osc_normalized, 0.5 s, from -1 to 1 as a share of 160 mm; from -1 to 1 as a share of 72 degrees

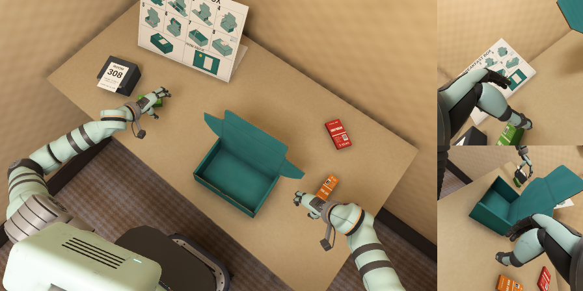R 469 -235 152, 0 0 -100, 26 97 0, 34, tips 13 16 104, 18 62 105, 4 63 105. L 510 343 122, 42 -14 -90, -91 -4 -42, 75, tips 13 5 105, 17 -83 105, 4 -83 105. Base. Camera 175 -142 1144, 30 22 -93, 57 -82 -1

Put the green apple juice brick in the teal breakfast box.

[0.002, -0.001, -0.001, 0.000, 0.000, 0.000, 0.17, 0.000, 0.000, 0.000, 0.000, 0.000, 0.000, 0.000, 0.000, 0.000, 0.134, 0.492, -0.087, -0.015, 0.280, 0.422, -0.86, 0.000, 0.000, 0.000, 0.000, 0.000, 0.000, 0.000, 0.000, 0.000, 0.000, 0.000, 0.000]
